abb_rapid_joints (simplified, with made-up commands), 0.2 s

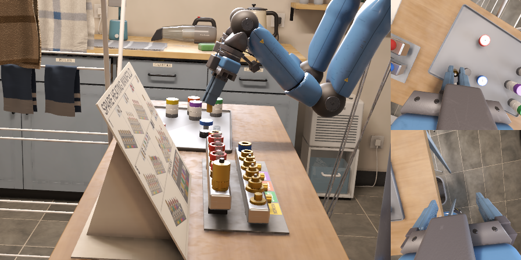R joints 17 12 119 6 -111 -13, 518 -323 953, 34 0 -94, 0 -100 0, 94. L joints 4 16 119 -5 -113 9, 548 269 987, 37 11 -92, 29 -96 0, 14. Torso joints 667. Base. Camera 581 1864 1338, 0 -96 -27, -100 -1 5
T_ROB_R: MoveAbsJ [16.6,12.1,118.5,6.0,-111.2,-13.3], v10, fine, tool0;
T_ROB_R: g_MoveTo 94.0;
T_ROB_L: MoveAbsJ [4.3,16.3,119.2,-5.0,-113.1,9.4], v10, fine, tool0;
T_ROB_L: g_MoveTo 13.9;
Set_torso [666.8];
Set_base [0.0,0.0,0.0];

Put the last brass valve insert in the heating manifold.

T_ROB_R: MoveAbsJ [16.5,12.1,118.5,6.0,-111.2,-13.3], v10, fine, tool0;
T_ROB_L: MoveAbsJ [11.3,15.1,120.8,-4.2,-113.5,7.9], v300, fine, tool0;
T_ROB_L: g_MoveTo 0.4;
Set_base [0.0,-0.1,0.0];
